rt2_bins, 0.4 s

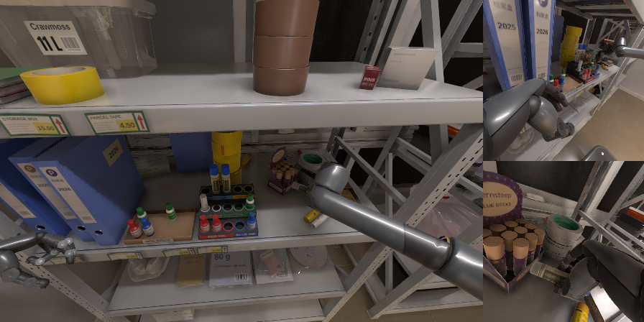R 655 -229 1044, 21 18 -96, 81 -59 7, 20, tips 16 25 124, 25 61 125, 6 62 125, -13 42 57. L 305 427 1104, -22 -67 -71, -95 30 0, 35, tips 17 -21 124, 26 -72 125, 6 -73 125, -13 -40 66. Base. Camera 138 5 1535, 81 4 -58, 5 -100 0

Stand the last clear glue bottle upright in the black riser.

0 110 135 155 100 118 151 240 128 128 128 128 128 128 128 128 128 128 129 127 128 128 128 128 128 128 162 128 128 128 128 128 128 128 128 128 128 128 128 128 128 128
